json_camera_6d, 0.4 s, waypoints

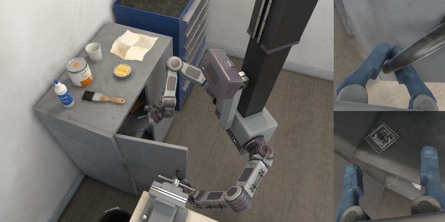R -148 76 1514, -85 42 32, -19 -80 57, 72. L 44 377 1431, -45 -20 87, 81 -50 31, 0. Camera 1464, -4 -57 -82
{"right": {"position": [-0.148, 0.076, 1.514], "rotation": [-0.498, -0.418, -0.760, -0.189, -0.803, 0.565], "gripper": 0.072}, "left": {"position": [0.044, 0.377, 1.431], "rotation": [-0.372, -0.846, -0.381, 0.813, -0.495, 0.305], "gripper": 0.000}}

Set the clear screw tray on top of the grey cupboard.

{"right": {"position": [-0.145, 0.072, 1.518], "rotation": [-0.497, -0.423, -0.758, -0.177, -0.805, 0.566], "gripper": 0.072}, "left": {"position": [0.048, 0.375, 1.432], "rotation": [-0.376, -0.847, -0.377, 0.816, -0.495, 0.299], "gripper": 0.000}}
